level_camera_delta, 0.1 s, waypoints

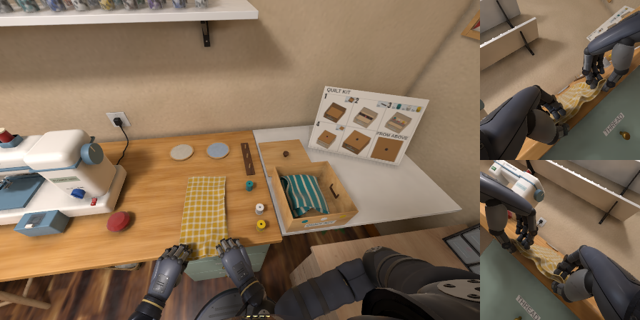R -59 652 178, -37 72 59, -38 -70 61, 9, tips 15 36 124, 21 61 125, 4 60 126, -13 57 122, -28 59 109. L -173 653 162, 19 72 67, -20 69 -69, 15, tips 15 -32 124, 21 -62 126, 4 -62 126, -13 -58 122, -28 -60 109. Base. Head -8 48. Camera 657, 0 74 67, 100 0 0

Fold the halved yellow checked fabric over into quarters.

R500498499499500499491t500506500i500499499m500491500r500492500l500493500 L501499499500500500485t500494500i500508499m500507500r500506500l501508500 B500500500 E504499
